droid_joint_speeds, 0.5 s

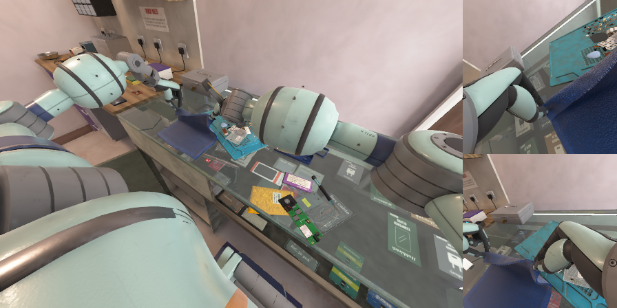R joints 89 -19 -92 75 43 -51 120, 457 395 112, -11 71 -70, 99 15 0, 0, tips 14 38 125, 17 51 125, 6 46 62, -10 43 55. L joints 134 100 -124 95 86 -63 -5, 455 607 75, -1 1 -100, -100 1 1, 0, tips 18 -39 124, 16 -56 125, 6 -45 63, -10 -44 55. Torso joints 321. Camera 113 49 416, 55 42 -72, 60 -80 -1

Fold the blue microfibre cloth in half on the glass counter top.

[-0.16, -0.02, -0.04, 0.30, -0.27, -0.25, 0.24, 1.00, 0.000, 0.000, 0.000, 0.000, 0.000, 0.000, 0.000, 0.000, 0.000, 0.000, 0.000, 0.000, -0.20, 0.33, 0.31, 0.27, -0.07, -0.13, -0.06, 1.00, 0.000, 0.000, 0.000, 0.000, 0.000, 0.000, 0.000, 0.000, 0.000, 0.000, 0.000, 0.000, 0.000]
